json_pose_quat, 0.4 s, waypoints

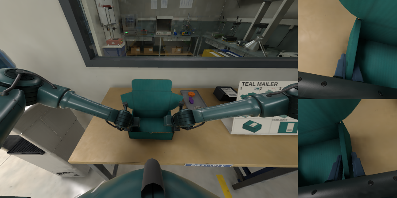R 470 -109 42, 51 12 -85, 5 -99 -11, 21. L 472 112 27, 51 0 -86, -1 -100 0, 9. Base. Head 2 40. Camera 114 2 523, 77 2 -64, 3 -100 0
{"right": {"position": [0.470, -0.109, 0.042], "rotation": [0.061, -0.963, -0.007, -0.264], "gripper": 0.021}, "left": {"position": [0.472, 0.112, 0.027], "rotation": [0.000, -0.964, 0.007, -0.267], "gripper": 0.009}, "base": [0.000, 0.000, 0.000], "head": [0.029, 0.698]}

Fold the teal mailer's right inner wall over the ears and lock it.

{"right": {"position": [0.470, -0.110, 0.042], "rotation": [0.000, -0.964, 0.005, -0.266], "gripper": 0.009}, "left": {"position": [0.473, 0.115, 0.025], "rotation": [0.007, -0.963, 0.005, -0.271], "gripper": 0.000}, "head": [0.029, 0.696]}
